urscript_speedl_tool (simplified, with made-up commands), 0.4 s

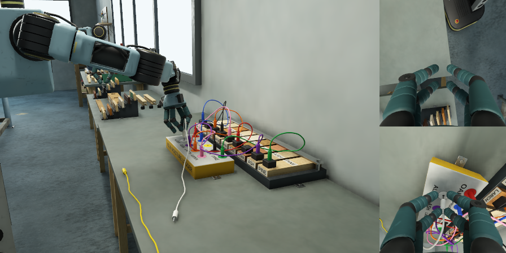R -42 330 1159, 20 95 -24, 77 0 64, 14, tips 19 -15 131, 19 15 131, -19 10 130, -19 -8 130. L -410 192 1514, 2 100 -9, -98 0 -19, 14, tips 19 15 131, 19 -15 131, -19 -15 131, -19 15 131. Base. Camera 419, 0 27 96, 100 2 0

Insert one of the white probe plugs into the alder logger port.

right: speedl(in_tool([-0.005, 0.001, -0.015, 0.00, 0.00, 0.00]), a=5)
right: rq_move(223)
right: set_thumb([0.000, 0.000, 0.000])
right: set_index([0.000, 0.000, 0.000])
right: set_middle([0.000, 0.000, 0.000])
right: set_ring([0.000, 0.000, 0.000])
left: speedl(in_tool([0.000, -0.001, 0.000, 0.00, 0.00, 0.00]), a=5)
left: rq_move(224)
left: set_thumb([0.000, 0.000, 0.000])
left: set_index([0.000, 0.000, 0.000])
left: set_middle([0.000, 0.000, 0.000])
left: set_ring([0.000, 0.000, 0.000])
set_base([0.000, 0.000, 0.000])
